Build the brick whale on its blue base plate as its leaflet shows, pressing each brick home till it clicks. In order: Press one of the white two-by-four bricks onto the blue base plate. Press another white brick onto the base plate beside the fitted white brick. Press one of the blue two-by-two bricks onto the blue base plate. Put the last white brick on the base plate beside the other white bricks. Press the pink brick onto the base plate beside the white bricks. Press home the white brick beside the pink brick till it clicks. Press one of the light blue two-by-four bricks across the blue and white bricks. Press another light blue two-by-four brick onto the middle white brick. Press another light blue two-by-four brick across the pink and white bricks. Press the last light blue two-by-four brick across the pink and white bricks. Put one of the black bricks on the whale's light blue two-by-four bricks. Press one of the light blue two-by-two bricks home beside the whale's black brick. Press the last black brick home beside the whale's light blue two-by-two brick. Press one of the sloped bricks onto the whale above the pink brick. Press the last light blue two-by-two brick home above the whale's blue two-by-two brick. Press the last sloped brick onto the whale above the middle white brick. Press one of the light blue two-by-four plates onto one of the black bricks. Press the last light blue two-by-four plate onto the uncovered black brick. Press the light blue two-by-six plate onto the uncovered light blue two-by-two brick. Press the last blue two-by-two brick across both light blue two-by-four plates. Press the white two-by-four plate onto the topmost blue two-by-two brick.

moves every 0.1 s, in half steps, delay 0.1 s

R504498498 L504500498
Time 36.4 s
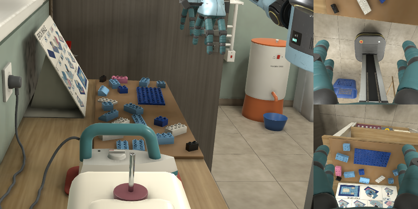C517 R534555664500600500523500403112t519434631i519566631m481566631r481434631e585514720 L540551567500600500477500597112t519566631i519434631m481434631r481566631e591507512

B502497499
B508490497
B515480495
B523471492
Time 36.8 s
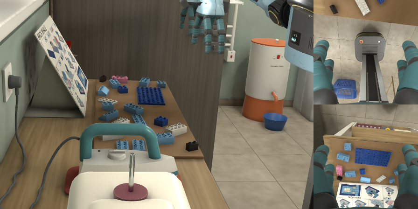C517 R534554665500600500523500403112t519434631i519566631m481566631r481434631e583514721 L539551568500600500477500597112t519566631i519434631m481434631r481566631e589507513

B529462490
B534455488
B537450487
L504496503 B539448486
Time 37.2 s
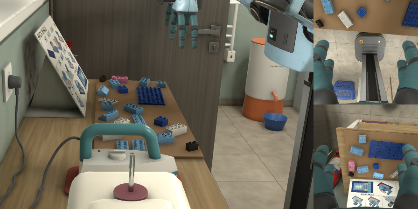C517 R517555683500600500519500402112t519434631i519566631m481566631r481434631e572514735 L519551587500600500480500598112t519566631i519434631m481434631r481566631e572507527

B539448485
B538450486
B536453487
B531459489
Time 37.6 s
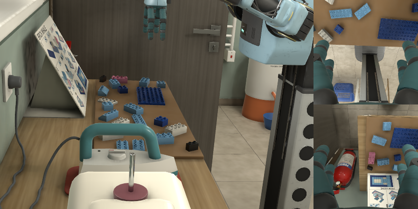C517 R500555707500600500515500401112t519434631i519566631m481566631r481434631e557514756 L497551610500600500485500599112t519566631i519434631m481434631r481566631e548507548

B525466491
R506496495 B519475493
B512485496
hold
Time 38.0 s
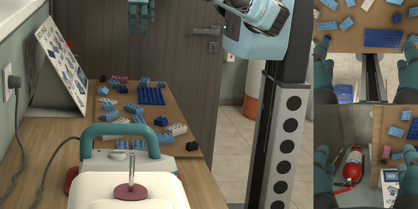C517 R490555720500600500513500401112t519434631i519566631m481566631r481434631e546514771 L486551624500600500487500599112t519566631i519434631m481434631r481566631e532507563

hold
hold
hold
hold
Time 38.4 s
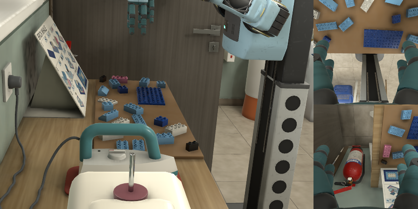C517 R490554721500600500513500401112t519434631i519566631m481566631r481434631e545514772 L485550624500600500487500599112t519566631i519434631m481434631r481566631e531507564

hold
hold
hold
R492496473500478500500t500502500i500498500m500498500r500502500 L501516475501490502500t500498500i500502500m500502500r500497500
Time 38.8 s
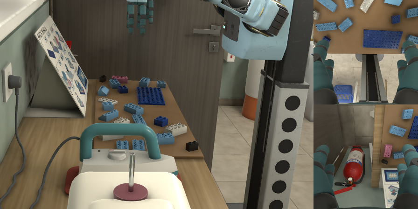C517 R489555721500600500513500401112t519434631i519566631m481566631r481434631e545514772 L484551625500600500487500599112t519566631i519434631m481434631r481566631e530507564

R473498448500454500500t500512500i500488500m500488500r500512500 L499538452501478502500t500488500i500512500m500512500r500488500
R453510414501424502500 L496566420500464500500t500488500r500488500
R442526390501402502500t500511500i500489500m500489500r500511500 L493584395502454499500t500489500i500511500m500511500r500489500
R438552383501386502500t500511499i500490499m500490499r500510499 L490596381500448500500t500489500i500511500m500511500r500489500
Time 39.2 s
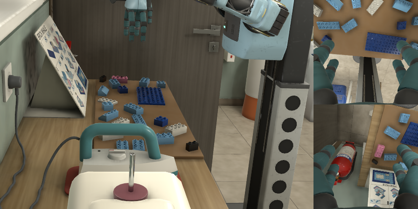C517 R484555713500600500539500408095t519445631i519556632m481556632r481444632e540509767 L484558617500600500474500597095t519555631i519444631m481444631r481556631e532510559

R443576388498380501500t500511500i500489500m500489500r500511500e412488417 L493600377500444500500t500489500i500511500m500511500r500489500
R451602406498378501500t500511500i500489500m500489500r500511500 L494602379500444500500t500489500i500511500m500511500r500489500
R462620425496378502500t500512500i500488500m500488500r500512500 L494602379500444500500t500489500i500511500m500511500r500489500
R474634446496378502500t500512500i500489500m500489500r500511500 L494604379500444500500t500489500i500511500m500511500r500489500
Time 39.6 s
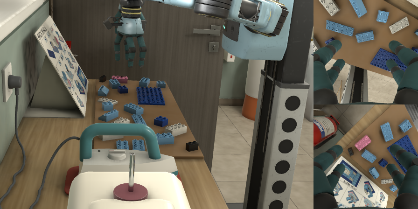C517 R474568695501600501588500453071t519457631i519544631m481544631r481456631e525506754 L482574597500600501445499584071t519543631i519455631m481455631r481544631e539517547

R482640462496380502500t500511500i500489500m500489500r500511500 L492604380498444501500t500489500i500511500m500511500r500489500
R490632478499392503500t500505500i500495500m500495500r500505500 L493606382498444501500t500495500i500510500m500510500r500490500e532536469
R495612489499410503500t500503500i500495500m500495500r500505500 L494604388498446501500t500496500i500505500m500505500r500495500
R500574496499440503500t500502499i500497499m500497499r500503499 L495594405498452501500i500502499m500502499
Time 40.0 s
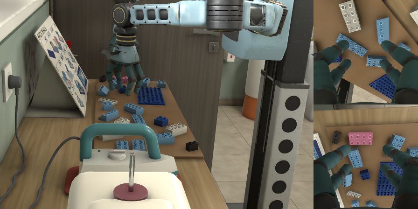C517 R471590689501600501599499516049t519469631i519534631m481534631r481466631e517514748 L480592577500600501422500562049t519532631i519467632m481467632r481533632e546525540

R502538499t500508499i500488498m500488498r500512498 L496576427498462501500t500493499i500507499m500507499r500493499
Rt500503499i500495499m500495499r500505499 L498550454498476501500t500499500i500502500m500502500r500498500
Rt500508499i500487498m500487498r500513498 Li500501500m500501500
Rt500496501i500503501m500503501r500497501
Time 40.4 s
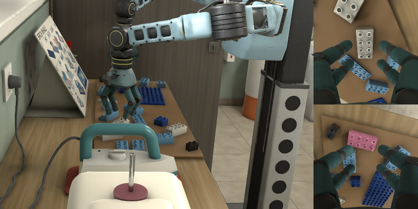C517 R471597689500600501594500535037t519474630i519527630m481527630r481473630e515519747 L479604565500600500411500545041t519528631i519471631m481471631r481529631e548530538

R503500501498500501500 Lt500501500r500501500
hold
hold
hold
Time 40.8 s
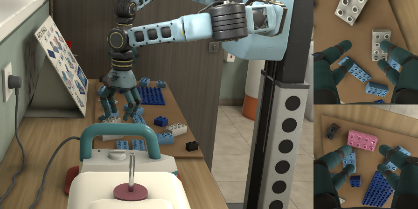C517 R471598689500600500594500535043t519470631i519529631m481529631r481471631e515519747 L479605565500600500410500544043t519530631i519470631m481470631r481530631e548530537

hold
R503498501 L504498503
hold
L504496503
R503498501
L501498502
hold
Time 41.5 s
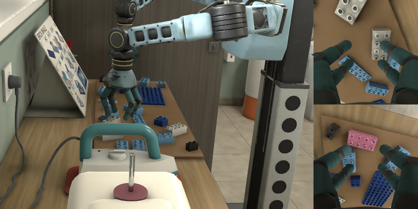C517 R471597689500600500594500535043t519470631i519530631m481530631r481470631e515519747 L479604565500600500410500544044t519530631i519470631m481470631r481530631e548530537

hold
R500484518e508488507 L498488481500516500500
R498472534 L493478457500536500500
R497474546500498500500 L485472421500562500500
R497484546 L480476401500580500500
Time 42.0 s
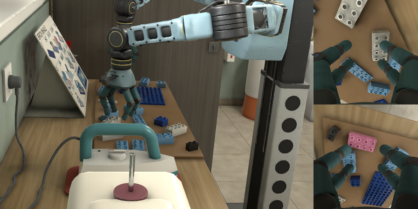C517 R470596691500600500594500535043t519470631i519530631m481530631r481470631e516517748 L478603562500600500414500551044t519530631i519470631m481470631r481530631e549530537

R498494534 L481498409501582502500
L486522433498570501500
R501500506 L494528463498546501500
hold
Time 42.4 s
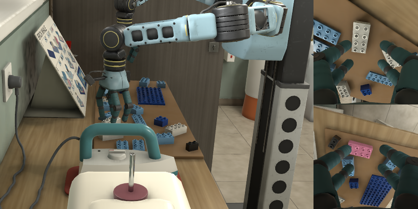C517 R470594697500600500593500536043t519470631i519530631m481530631r481470631e519517752 L475602548500600501443499582044t519530631i519470631m481470631r481530631e549531537

hold
hold
hold
hold
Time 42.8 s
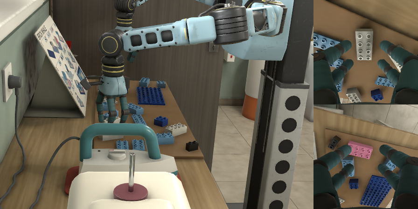C517 R470594697500600500593500536043t519470631i519530631m481530631r481470631e519517752 L475605546500600500452500588044t519530631i519470631m481470631r481530631e549532537

L501508497
L500520496
L502530495
L501534497
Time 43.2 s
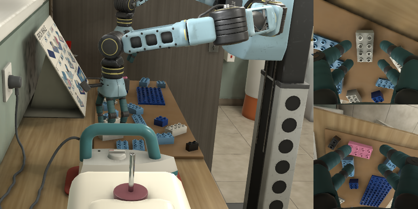C517 R470594697500600500593500536043t519470631i519530631m481530631r481470631e519517752 L474606545500600500452500588044t519530631i519470631m481470631r481530631e549532537

L503530501
L503524501
hold
hold
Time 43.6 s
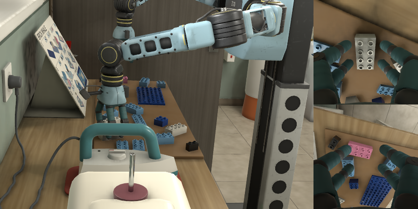C517 R470594697500600500593500536043t519470631i519530631m481530631r481470631e519517752 L474612545500600500452500588044t519530631i519470631m481470631r481530631e548534538

hold
hold
Lt500494500i500506500m500506500r500494500
Lt500488500i500512500m500512500r500488500
Lt500488500i500512500m500512500r500487500
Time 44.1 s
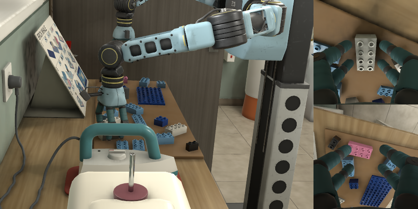C517 R470594697500600500593500536043t519470631i519530631m481530631r481470631e519517752 L474612545500600500452500588039t519527631i519472631m481472631r481528631e548535538

Lt500497499i500505499m500505499r500495499
Lt500489496i500517494m500517494r500483494
Lt500480490i500532484m500531484r500469484
L501494502t500473487i500539478m500538478r500461477
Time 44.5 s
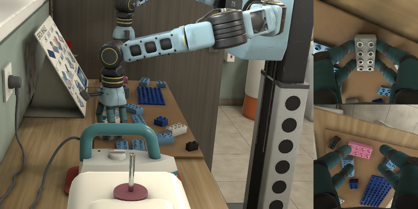C517 R470594697500600500593500536043t519470631i519530631m481530631r481470631e519517752 L474612545500600500452500588027t519521631i519478631m481478631r481521631e548535538

L501472502t500475488r500462478
L504446509
L514434544500506500500e509468496
L524436588500510500500
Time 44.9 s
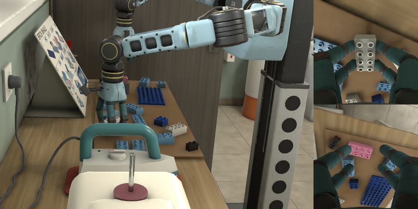C517 R470594697500600500593500536043t519470631i519530631m481530631r481470631e519517752 L475607546500600500452500588025t519520630i519479631m481479631r481520631e548533537

L532452624500516500500
L536468642500516500500
L537480648502518499500
L539488652502516499500
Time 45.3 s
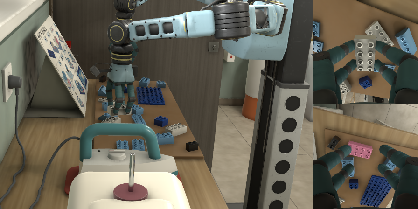C517 R470594697500600500593500536043t519470631i519530631m481530631r481470631e519517752 L479599565499600499459500591025t519520630i519479631m481479631r481520631e550529537

L540492651502518499500
L541494653502518499500e452490538
L541498653502518499500e443490549
L539500654501518497500
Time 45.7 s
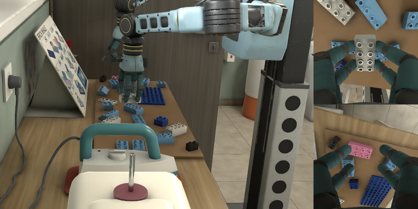C517 R470594697500600500593500536043t519470631i519530631m481530631r481470631e519517752 L485598590499600500468500595025t519520630i519479631m481479631r481520631e544528540

L539504652502516499500
L539506652502518499500
L540510651502516499500
L540514651502518499500
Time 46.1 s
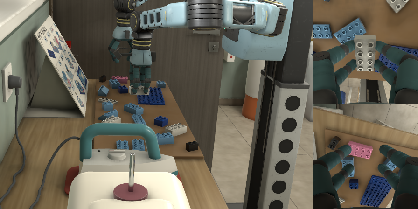C517 R470594697500600500593500536043t519470631i519530631m481530631r481470631e519517752 L491599615499600499478500597025t519520630i519479631m481479631r481520631e534527551

L540520649502518499500
L537524644503518501500e447512609
L533534622503514501500e458518599
L526538592503512501500
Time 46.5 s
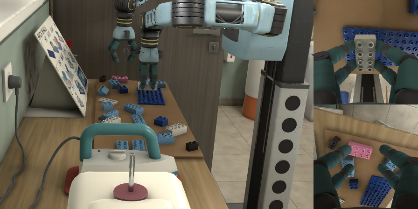C517 R470594697500600500593500536043t519470631i519530631m481530631r481470631e519517752 L497602639500600499488501599025t519520630i519479631m481479631r481520631e524528567

L517530554
hold
hold
hold
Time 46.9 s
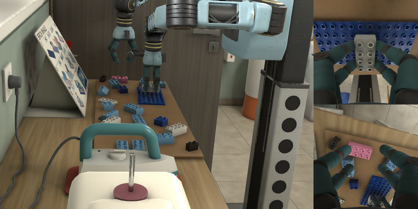C517 R470594697500600500593500536043t519470631i519530631m481530631r481470631e519517752 L500607648500600500492500600025t519520630i519479631m481479631r481520631e520531577

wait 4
L503500496
hold
L503500496
hold
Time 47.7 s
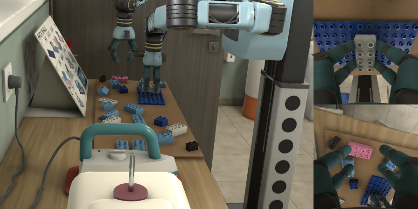C517 R470594697500600500593500536043t519470631i519530631m481530631r481470631e519517752 L500607648500600500492500600025t519520630i519479631m481479631r481520631e521531577

hold
L501504497497500499500t500477490i500538478m500538478
L501510497495502498500
L501514497
L502514499
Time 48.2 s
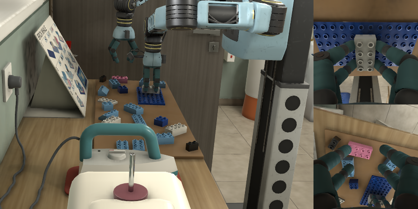C517 R470594697500600500593500536043t519470631i519530631m481530631r481470631e519517752 L500608648500600499492501600025t519520630i519479631m481479631r481520631e520531578

L502510499499500498500
L502508499
hold
hold
